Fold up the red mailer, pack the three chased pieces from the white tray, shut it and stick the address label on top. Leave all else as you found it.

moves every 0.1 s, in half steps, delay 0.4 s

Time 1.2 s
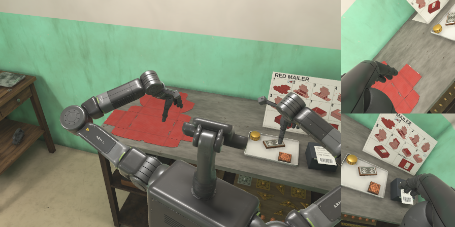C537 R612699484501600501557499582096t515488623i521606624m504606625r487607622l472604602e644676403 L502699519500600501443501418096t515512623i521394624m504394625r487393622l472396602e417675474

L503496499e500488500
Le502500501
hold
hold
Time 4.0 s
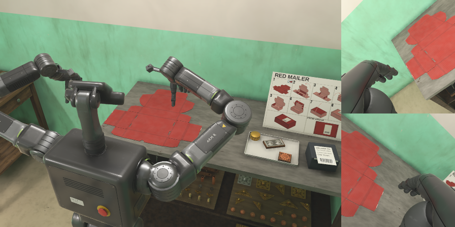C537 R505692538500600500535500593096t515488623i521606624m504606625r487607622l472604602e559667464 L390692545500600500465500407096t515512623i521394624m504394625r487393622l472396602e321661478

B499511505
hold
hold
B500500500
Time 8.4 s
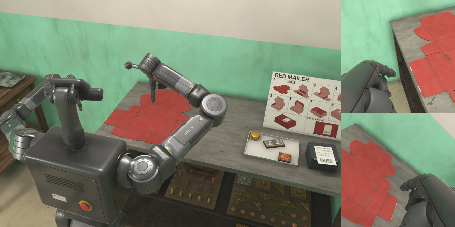C537 R486692545500600500531500595072t515488623i516605624m506544575r490540566l478539560e539667475 L387745600541588476472487405072t515512623i516394624m506456574r490460566l479461560e326711515

L572496530515516528500e587464536
L558486526515512526500e577462529
L548478524514510523500e570466520
L537476522513510521500e560470512
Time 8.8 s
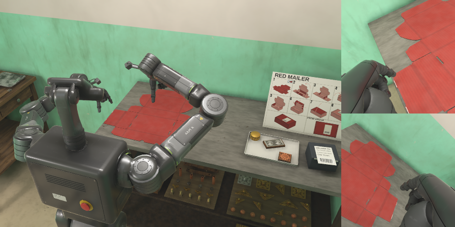C537 R486692545500600500531500595072t515488623i516605624m506544575r490540566l478539560e539666475 L409754609522594475460485409072t515512623i516394624m506456574r490460566l479461560e348708529

L525478517511508515500e545476506
L517480511509504510500e531482504
L508488506506502507500
hold
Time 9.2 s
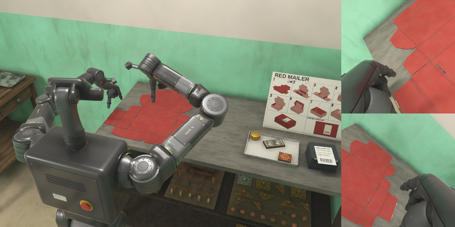C537 R486692545500600500531500595072t515488623i516605624m506544575r490540566l478539560e539666475 L420751615502599483454486412072t515512623i516394624m506456574r490460566l479461560e365700535

L499496497
hold
hold
hold
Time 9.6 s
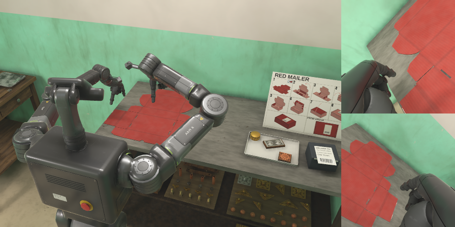C537 R486692545500600500531500595072t515488623i516605624m506544575r490540566l478539560e539666475 L423748618494599489452487413072t515512623i516394624m506456574r490460566l479461560e372696536

hold
L500498496
L500496494
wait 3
R499498497
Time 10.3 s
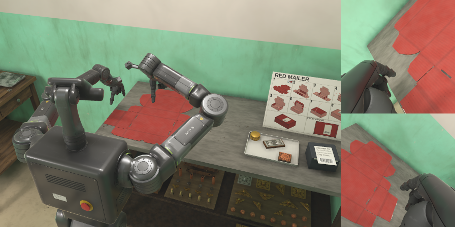C537 R486692545500600500531500595072t515488623i516605624m506544575r490540566l478539560e539666475 L423748618494599489452488413072t515512623i516394624m506456574r490460566l479461560e372696536

R496500498498500504500
R489504500499500508500
R480510501498500516500e498506504
R471514501496502524500e503504499
R464518503496504531500e502508501
R454518502493504538500e503518503
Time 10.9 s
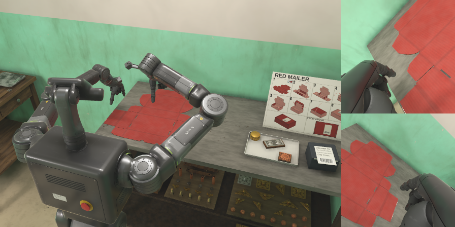C537 R486692545499600499531501595072t515488623i516605624m506544575r490540566l478539560e539667475 L423748618494599489453488413072t515512623i516395624m506456574r490460566l479461560e371696536

R447516502490506546500e502522505
R441512502489510554500e503520503
R436510504486512561500e503524503
R433500505481516568500e503526503
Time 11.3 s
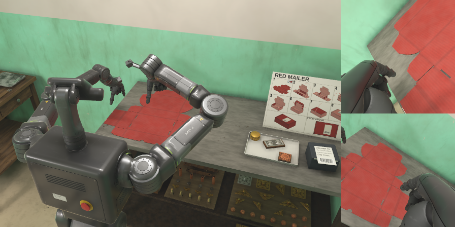C537 R480695546485599498532507595072t515488623i516605624m506544575r490540566l478539560e540668475 L423748618494599489452488413072t515512623i516395624m506456574r490460566l479461560e371696536

R434490507476522574500e505530504
R440478514472528579500e503526503
R449470524468532584500e503534503
R462460534461536590500e504536502
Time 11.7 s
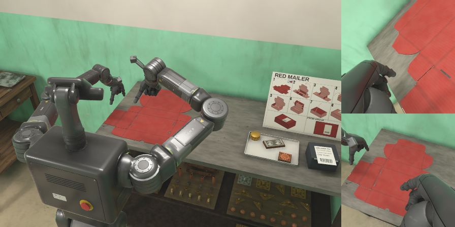C537 R465698547445583492531529591072t515488623i516605624m506544575r490540566l478539560e540672476 L423748618494599489452488413072t515512623i516394624m506456574r490460566l479461560e371696536

R481452546457540595500e504534500
R503452560451546597500e505538498
R528458574445550601500e502542501
R557464586440554603500e503540497
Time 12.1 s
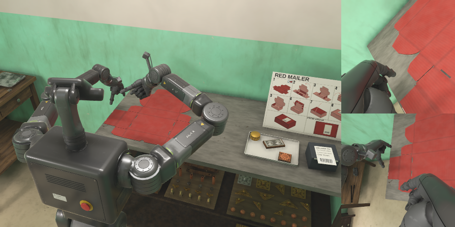C537 R451694550411545493523558578072t515488623i516605624m506544575r490540566l478539560e541679477 L423748618494599489453488413072t515512623i516395624m506456574r490460566l479461560e371696536

R586482596436556608500e500540500
R610504600434558609500
R625528595434558607500
R631546582438558604500
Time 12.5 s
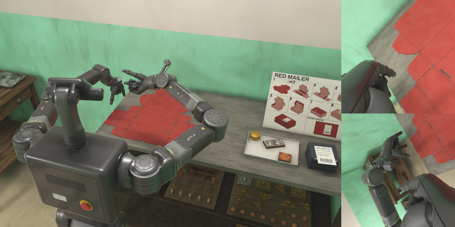C537 R450681566409469526484587546072t515488623i516605624m506544575r490540566l478539560e542686477 L423748618494599489452488413072t515512623i516394624m506456574r490460566l479461560e371695536

R628558568440554599500
R619564553444550594500e493508506
R602566540451546588500
R588568528455544583500
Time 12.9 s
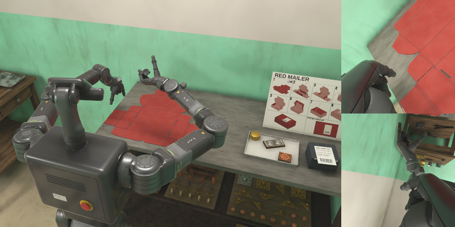C537 R475680589471444577432569524072t515488623i516605624m506544575r490540566l478539560e542694476 L423748618494599489452488413072t515512623i516394624m506456574r490460566l479461560e371695536

R575564518458542582500
R561560510460538576500
R549556501463536574500
R541554495465538570500
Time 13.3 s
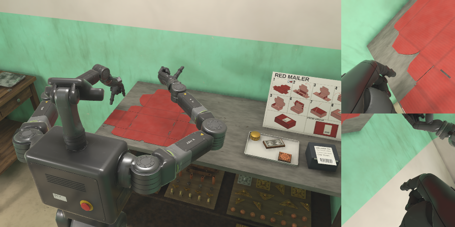C537 R503696602533483593409521537072t515488623i516605624m506544575r490540566l478539560e540696477 L423748618494599489452488413072t515512623i516395624m506456574r490460566l479461560e371696536

R532556490466538566500
R528554485467540564500e484494513
R525556480467540560500e484494513
R523554475466540555500e485498511
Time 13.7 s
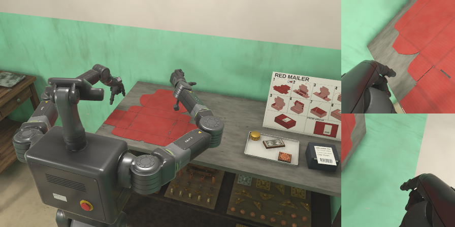C537 R518712604553537576423484562072t515488623i516605624m506544575r490540566l478539560e538695480 L423748618494599489452488413072t515512623i516394624m506456574r490460566l479461560e371696536

R522556468464540550500e484500513
R519552465464542546500e481500514
R516548461464540541500e481502516
R512546460466534536500e482506512
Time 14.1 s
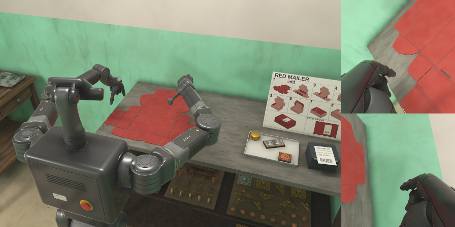C537 R525726601543577547456473586072t515488623i516605624m506544575r490540566l478539560e535694482 L423748618494599489453488413072t515512623i516395624m506456574r490460566l479461560e371695536

R506536464471528527500
R503526467476522521500
R501520472482518518500
R500514478486514514500
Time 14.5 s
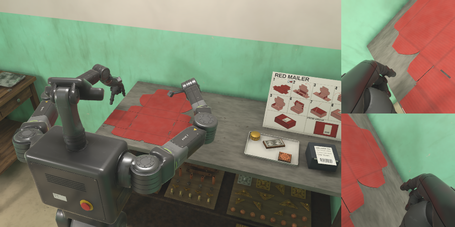C537 R528740592520597513493489599072t515488623i516605624m506544575r490540566l478539560e533694484 L423748618494599489452488413072t515512623i516394624m506456574r490460566l479461560e371696536

R500510485491508507500
R499502491496504505500
hold
hold
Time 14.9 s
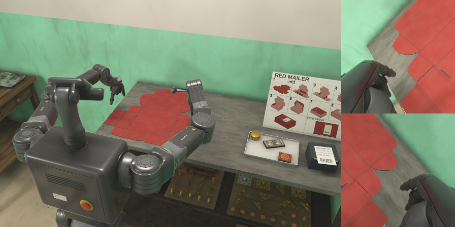C537 R528747585502600493511507599072t515488623i516605624m506544575r490540566l478539560e531696486 L423748618494599489453488413072t515512623i516395624m506456574r490460566l479461560e371695536

R499498497
hold
R501508498 L501508498
R501536503 L501534503
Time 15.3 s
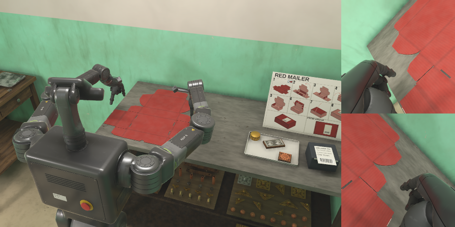C537 R528748583498599488515512598072t515488623i516605624m506544575r490540566l478539560e530696486 L423748618494599489452488413072t515512623i516394624m506456574r490460566l479461560e371695536

R504560506 L501558507
R503566510 L503566510
R501554507 L504556506
R500528500 L502528501
R502504496501500498500 L499504497
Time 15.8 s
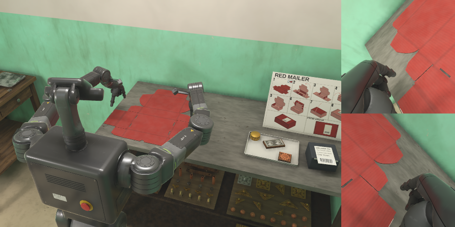C537 R528754584498599488515512598072t515488623i516605624m506544575r490540566l478539560e529698487 L423753618494599489452488413072t515512623i516394624m506456574r490460566l479461560e373697536

hold
hold
hold
hold
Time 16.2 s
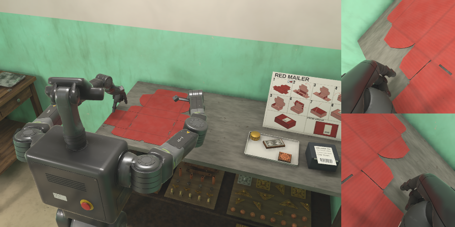C537 R529763585498599488515512598072t515488623i516605624m506544575r490540566l478539560e524703489 L424763620494599489452487413072t515512623i516394624m506456574r490460566l479461560e379703535

R498496495
R498494495
hold
hold
hold
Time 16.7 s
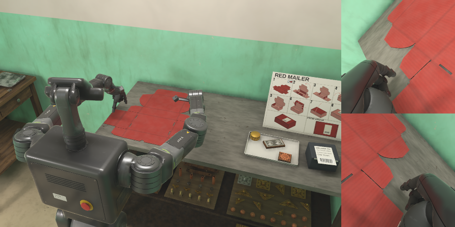C537 R529763585498599488515512598072t515488623i516605624m506544575r490540566l478539560e524703489 L424763620494599489452488413072t515512623i516395624m506456574r490460566l479461560e379703535

R493526497 L498524495
R488550497 L499546491
R489544495 L499542491
R495520496 L500522496502500501500
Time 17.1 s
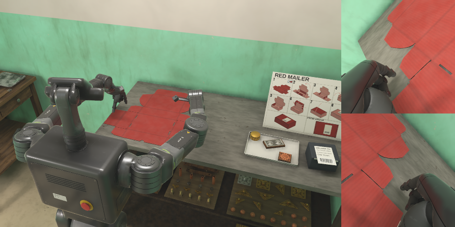C537 R529763585498599488515512598072t515488623i516605624m506544575r490540566l478539560e524703489 L424763620494599489452488413072t515512623i516395624m506456574r490460566l479461560e379703535

R498512495 L500514494
R498512495 L500510494
L500506496
hold
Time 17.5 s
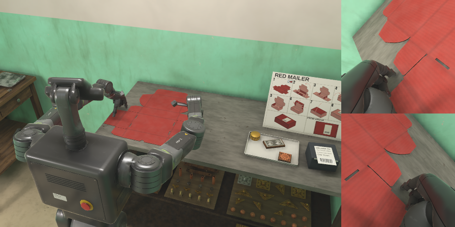C537 R527771585498599488515513598072t515488623i516605624m506544575r490540566l478539560e521707490 L424771620494599489453487413072t515512623i516394624m506456574r490460566l479461560e381706535

hold
R492502492 L503502488
R485500489e513496495 L506500481
R480498485 L505498476
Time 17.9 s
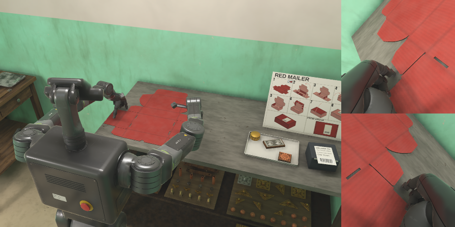C537 R527773585498599489515511598072t515488623i515606623m506544575r490540566l478539560e521708490 L424773619494599490453489413072t515512623i515394624m506456574r490460566l479461560e382707534

R480498481i501498501 L505498472e470496500
R492498462 L505498457i501502501
R500498442i501497501 L507498442
R504498432 L507498431
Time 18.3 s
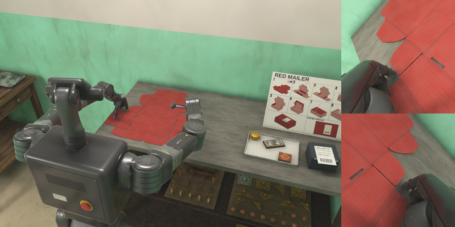C537 R525773584498599489515511598073t515488623i515607623m506544575r490540566l478539560e522708489 L425773618494599490453489413072t515512623i515393623m506456574r490460566l479461560e379708534

R504500432 L507498431i501503501
R503500434 L506500433
R505500435e545494454 L505500435
R505500435 L505500435i502501501e466494493
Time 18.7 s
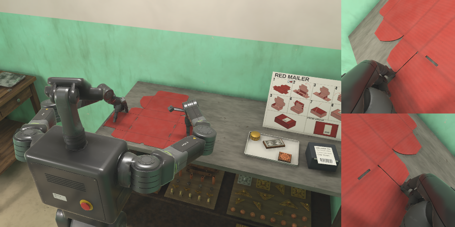C537 R523773576499599489515511598072t515488623i515606624m506544575r490540566l478539560e532708482 L426773608494599490453489413072t515512623i515393623m506456574r490460566l479461560e368707534

R505498435 L505500435
R504500437 L506498438
R504500437 L507500436
R503500436 L505500435
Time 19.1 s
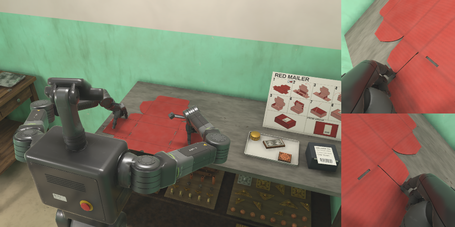C537 R524773562499599489515511598072t515488623i515606623m506544575r490540566l478539560e544707470 L427773594494599490453489412072t515512623i514395624m506456574r490460566l479461560e356707532

R503500441 L505500440i502502501
R503500462 L503500462
Ri501498501 L502500486
R498500499i501497501
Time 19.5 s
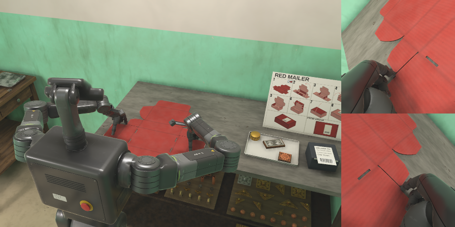C537 R525773548499599489515511598072t515488623i515606623m506544575r490540566l478539560e552706459 L428773581494599490453489412072t515512623i515394624m506456574r490460566l479461560e350707530

Ri501496501
R498498499t500502501i501491503 L500498500t500498501i501503501
R502488512t500507501i500487502 L500486504t500496501i500504501r500500499
R505472524t500512501i500483501 L502470512500504500500t500491502i500509502m500500497r500500498l500500498
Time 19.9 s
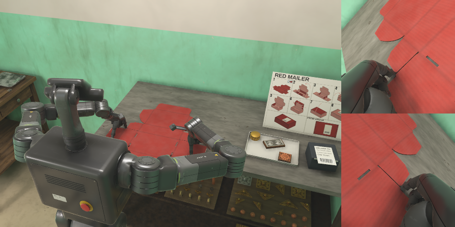C537 R526773542498599489515511598072t515488623i515605624m506544575r490540566l478539560e555706452 L429773574494599490453489412072t515512623i515395624m506456574r490460566l479461560e347708529

R489456515507496499500t500514501i500490500 L512456507501516498500t500499500i500499500m501500500r500499500l501500500
R463450496515494495500i500492499e508482490 L525452493501532498500t500502500m500500501r500500501
R443462476523492492500i500490500 L537464485503544497500i500495499l500500501
R429476467525490491500t500503498i500489500 L543482481506550496500e514490508
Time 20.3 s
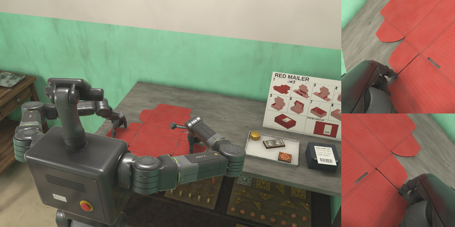C537 R526771543498599488515512598063t515491624i515594626m506544575r490540566l478539560e555706453 L429771575494599490452488413067t515510624i516398625m506456574r490460566l479461560e347707529

R423486462527490492500t500508499i500488500 L543492481506552496500
R423486462527490492500t500511500i500488500 L542492483504552495500
R421486455529488492500t500511500i500494500 L544494483504552495500
R421488446529488492500t500511500i500494500 L544494482506554496500
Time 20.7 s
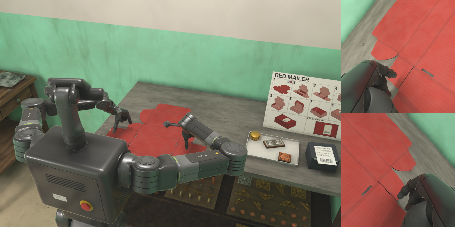C537 R518763542503600501510499599044t515504625i515581625m506544575r490540566l478539560e556703452 L435763574493600493431490428068t515510624i516396624m506456575r490460566l479461560e348704530

R422490442527490492500t500510500e492534494 L541494480505552498500
R419490440528490490500t500510500e486538503 L541494480503552497500
R421492444528488490500t500506499i501490498m500500499r500500499e480546507 L542494483504552495500
R421494444530488491500t499500500i500499500r500500499e474554506 L544494483504554495500
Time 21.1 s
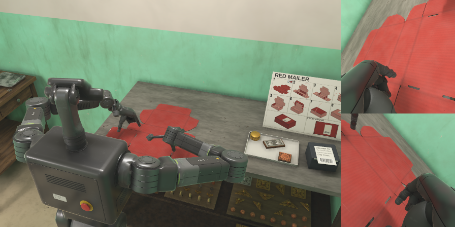C537 R501760534508597522501478597026t515515624i515570626m506544575r490540566l478539560e557708448 L445762571495600499409495459069t515510624i516396624m506456575r490460566l478461560e353704532

R426500444532490491500t500501500i500499500r501500500e469564502 L548502479503552497500
R430508443535490493500t501511498i501492498m500500498r500500499l500500498e466568493 L554510475502548496500
R453532452543490496500t500503500i499502500m500500501r500500501l501500500e475564466 L558534470496534498500
R476554464550488499500m500500501e485552446 L560548469491516501500
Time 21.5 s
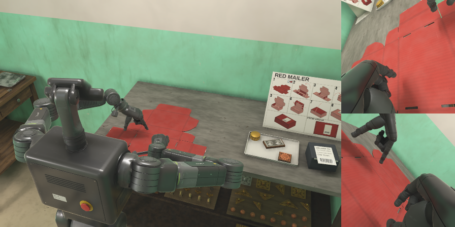C537 R484758523512589543491458590012t515526624i516563625m507544574r490540566l478539560e554717448 L454761567498600504400498498069t515510624i516396624m506456575r490460566l478461560e361705533

R494576474552488500500i499507501r500500501l500500501e487544447 L542550476
R501588481549488501500e480542466 L515538489497500501500
R499564487534490501500 L500528500500500500500
R497528490 L496528500
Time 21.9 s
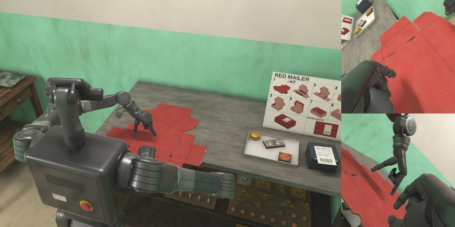C537 R471761513511572568484434573007t516531624i516561625m507544574r490540566l479539559e547731445 L467766561501600502404500528069t515511624i516396624m506456575r490460566l478461560e374709534

L496522500
Li499500500
Lt499498501
hold
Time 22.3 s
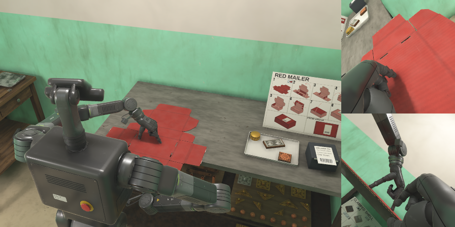C537 R471775510505549587480415549012t515528624i515566625m507544574r490540566l478539560e544740438 L471774559500600500404500529070t516512623i516396624m506456575r490460566l478461560e382714532

hold
Lt500497501
R500500504
R501502507 Li500499500
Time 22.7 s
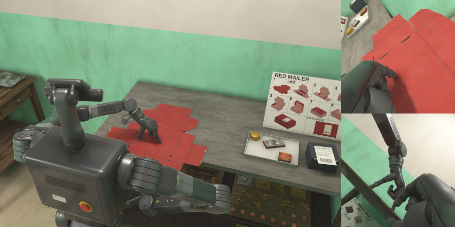C537 R471775510505549587480415549012t515528624i515566625m507544574r490540566l478539560e543740437 L471774559501600500404501529071t515512623i515396624m506456575r490460566l478461560e382715532

Lt500496501
R500500504 Lt499496501
hold
hold
R505500515 Lt499495502
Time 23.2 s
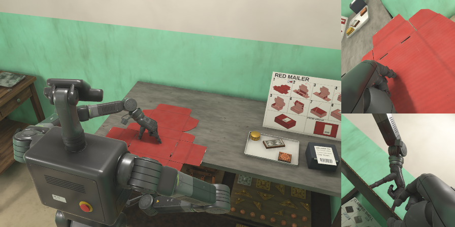C537 R471775510505549587480415549012t515528624i515566625m507544574r490540566l478539560e543740437 L471774559501600500404500529070t515512623i515396624m506456575r490460566l478461560e382715532

R508502527
R510502534
R509500532 Lt499494502
R505482519498502499500
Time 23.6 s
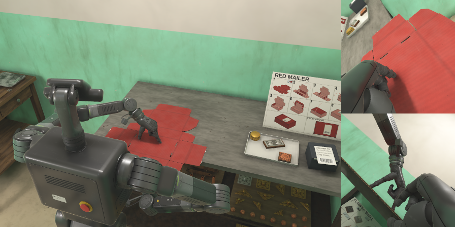C537 R471775510505549587480415549012t515528624i515566625m507544574r490540566l478539560e543740438 L471774559500600500404500529070t515512623i515396624m506456575r490460566l478461560e382715532

R501464507494502500500
R501456507489502500500e517478507
R503454514487502499500e516474513
R506456522484504498500 Li499498500
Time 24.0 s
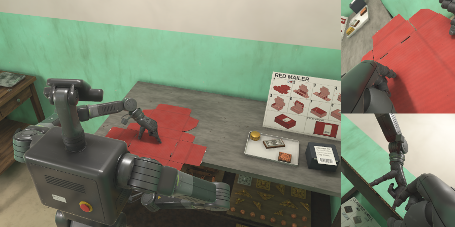C537 R473776516505549587480415549012t515528624i515566625m507544574r490540566l478539560e543739440 L471774559500600500404500529070t515512623i515396624m506456575r490460566l478461560e382715532

R508456529477506497500t499506499 Lt499494502
R507462535472506499500t499509498
R507468540470506499500t499512498 L494522500i501500500
R508474544470506499500t499513498
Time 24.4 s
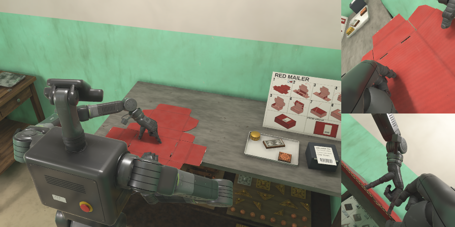C537 R473768518507555583480419555018t516522625i515566625m507544574r490540566l478539560e546735441 L471774559500600500404500529070t515511623i515396624m506456575r490460566l478461560e382715532

R511480548471506497500t499514498e500462548 Li502501501
R512488550471506497500t499514497e497460550
R513496553470506499500t500514497 Li503502501
R512504550470506499500t500513497
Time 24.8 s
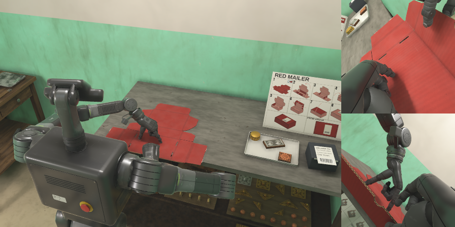C537 R476761524511570571482431571020t516520625i515566625m507544574r490540566l478539560e548729446 L471774559500600501404500528070t515510624i514394623m506456575r490460566l478461560e382714532

R512508550473506497500t501512498 Li503503501
R513514548477506499500
R513520542481504499500
R508514527489502500500t501507498 Li503504501
